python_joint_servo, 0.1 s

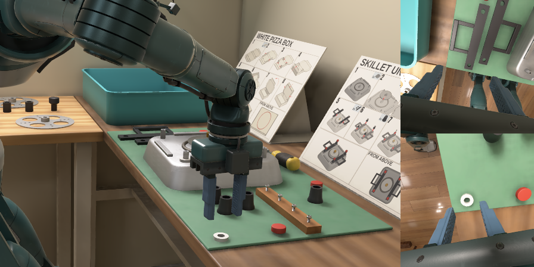R joints 100 80 -123 118 -100 69 124, 349 -369 860, 0 0 -100, 100 10 0, 42. L joints 100 68 -93 116 -84 93 -132, 401 297 1012, 1 -1 -100, 0 -100 1, 80. Torso joints 401. Base. Camera -54 -1245 1241, 36 90 -25, 93 -36 6
right.servo_j([1.750, 1.397, -2.146, 2.065, -1.742, 1.205, 2.165])
right.gripper.move(0.042)
left.servo_j([1.747, 1.181, -1.628, 2.023, -1.471, 1.624, -2.301])
left.gripper.move(0.080)
torso.move(0.401)
base.move(0.000, 0.000, 0.000)

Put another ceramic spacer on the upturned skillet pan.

right.servo_j([1.698, 1.365, -2.163, 2.038, -1.772, 1.144, 2.183])
